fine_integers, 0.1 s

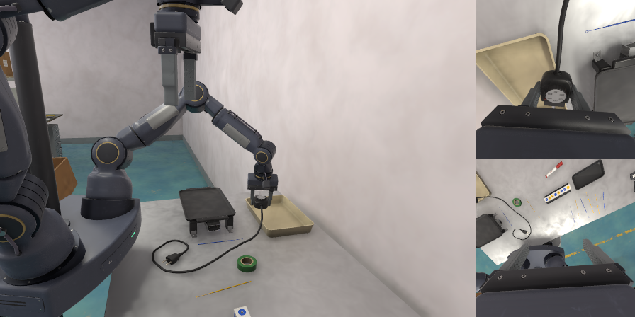R 405 -185 549, 0 0 -100, 0 -100 0, 110. L 565 351 115, -1 25 -97, -100 -3 1, 54. Base. Camera 539 -678 581, -6 96 -27, 100 8 3
40496,-18516,54889,-31411,-2,24,11000,56467,35136,11499,-21204,20580,2816,5440,0,0,0

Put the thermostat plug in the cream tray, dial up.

40501,-18522,54884,-31413,-1,18,11000,59458,39866,10574,-20226,21322,2712,4482,-3,6,1
